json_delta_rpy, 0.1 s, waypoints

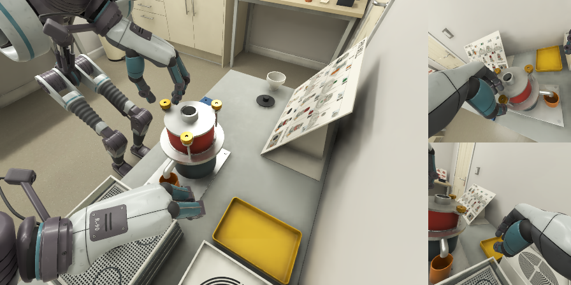R 857 -357 180, 15 46 -87, 69 58 43, 15, tips 21 40 153, 30 76 154, 6 75 154. L 671 -161 236, 1 0 -100, -80 -60 -1, 38, tips 21 -29 153, 34 -87 155, 9 -87 155. Base. Camera 978 -442 540, -31 55 -77, 86 50 1

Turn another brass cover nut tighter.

{"right": {"position": {"x": -0.1, "y": 0.5, "z": 0.5}, "rotation": {"roll": -0.4, "pitch": 0.3, "yaw": -0.3}, "thumb": {"thumb_x": -0.5, "thumb_y": -0.2, "thumb_z": -0.9}, "index": {"index_x": 0.0, "index_y": 0.0, "index_z": -0.4}, "middle": {"middle_x": 0.0, "middle_y": 0.3, "middle_z": 0.3}}, "left": {"position": {"x": 0.3, "y": -0.4, "z": -14.8}, "rotation": {"roll": -0.2, "pitch": 0.1, "yaw": 0.0}, "thumb": {"thumb_x": -0.1, "thumb_y": -0.9, "thumb_z": -0.1}, "index": {"index_x": 0.0, "index_y": -0.1, "index_z": 0.0}, "middle": {"middle_x": 0.0, "middle_y": -0.1, "middle_z": 0.0}}, "base": {"forward": 0.0, "left": 0.2, "turn_left": 0.0}}
